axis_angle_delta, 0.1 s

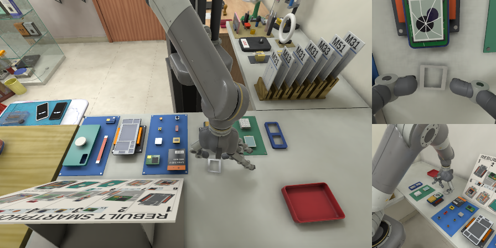R 562 -116 44, 2 3 -100, 43 90 3, 42, tips 0 -34 158, 30 118 163, 0 31 160, -30 118 163. Base. Camera 777 -278 586, -57 17 -80, 33 94 -4

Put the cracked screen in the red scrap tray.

position: -2.9 1.0 2.6; rotation: -0.17 0.10 0.98 3.3; gripper: 3.7; thumb: 0.0 0.3 0.0; index: 0.0 0.6 -0.6; middle: 0.0 -0.3 0.0; ring: 0.0 0.6 -0.6
base: 0.0 0.0 0.0
